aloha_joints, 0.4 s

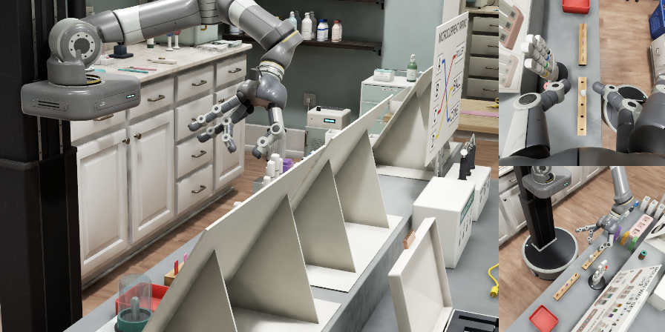R joints -54 75 -82 97 24 69 127, 630 -116 1067, 0 -61 -79, -100 -6 5, 39, tips 0 -32 176, 30 125 157, 0 30 178, -30 125 157. Torso joints 855. Camera 1470 -1715 1536, -44 85 -27, 88 47 2
[-0.938, 1.302, -1.440, 1.693, 0.417, 1.210, 2.221, 0.25, 0.000, -0.032, 0.176, 0.030, 0.125, 0.157, 0.000, 0.030, 0.178, -0.030, 0.125, 0.157, 0.855]

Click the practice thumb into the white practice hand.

[-0.961, 1.410, -1.342, 1.752, 0.558, 1.097, 2.284, 0.26, 0.000, -0.032, 0.176, 0.030, 0.124, 0.157, 0.000, 0.030, 0.177, -0.030, 0.125, 0.157, 0.855]
